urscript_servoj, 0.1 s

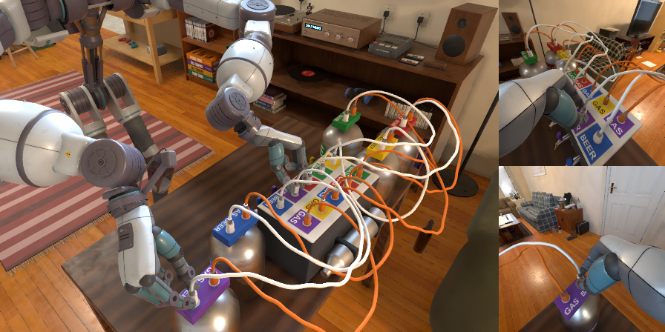R joints 103 52 -88 80 41 -55 115, 965 -418 256, 48 30 -82, 52 -85 0, 0, tips 21 44 153, 24 74 156, 9 56 78. L joints 105 14 -97 78 37 -88 151, 916 -23 208, 51 -21 -84, -35 -94 2, 1, tips 21 -44 153, 25 -73 156, 9 -56 78. Torso joints 477. Base. Camera 1249 -584 781, -51 59 -63, 76 65 -1
servoj([1.7965, 0.9085, -1.5345, 1.3890, 0.7155, -0.9637, 2.0070]) # right
rq_move(255) # right
set_thumb([0.021, 0.044, 0.153]) # right
set_index([0.024, 0.074, 0.156]) # right
set_middle([0.009, 0.056, 0.078]) # right
servoj([1.8258, 0.2498, -1.6845, 1.3541, 0.6450, -1.5424, 2.6310]) # left
rq_move(254) # left
set_thumb([0.021, -0.044, 0.153]) # left
set_index([0.025, -0.073, 0.156]) # left
set_middle([0.009, -0.056, 0.078]) # left
set_torso([0.477])
set_base([0.000, 0.000, 0.0000])

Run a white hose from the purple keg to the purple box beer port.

servoj([1.7880, 0.9018, -1.5347, 1.3761, 0.7111, -0.9552, 2.0082]) # right
set_thumb([0.024, 0.066, 0.145]) # right
set_index([0.027, 0.051, 0.147]) # right
set_middle([0.008, 0.056, 0.078]) # right
servoj([1.8176, 0.2437, -1.6868, 1.3395, 0.6401, -1.5359, 2.6275]) # left
rq_move(255) # left
set_thumb([0.025, -0.067, 0.145]) # left
set_index([0.028, -0.049, 0.147]) # left
set_base([0.000, 0.000, 0.0001])
